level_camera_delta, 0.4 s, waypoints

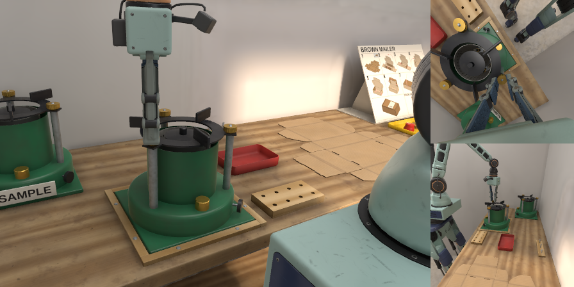R -93 196 522, 0 100 -1, 17 -1 -99, 23. Base. Camera 398, 2 39 92, 100 -5 0

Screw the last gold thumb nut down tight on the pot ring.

R502500502501545499511 B500500500
